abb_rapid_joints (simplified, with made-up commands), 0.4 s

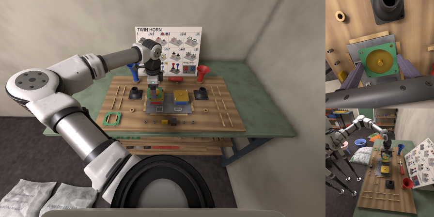R joints -59 106 93 106 75 83 44, 722 44 958, 0 0 -100, 100 -1 0, 80. Torso joints 639. Base. Head 0 52. Camera 245 0 1423, 61 0 -79, 0 -100 0
MoveAbsJ [-59.0,105.9,92.8,106.4,75.3,83.0,44.3], v10, fine, tool0;
g_MoveTo 79.6;
Set_torso [639.4];
Set_base [0.0,0.0,0.0];
Set_head [0.1,52.4];

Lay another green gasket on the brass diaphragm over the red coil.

MoveAbsJ [-58.2,105.8,93.0,106.6,75.4,82.7,43.5], v10, fine, tool0;
g_MoveTo 76.4;
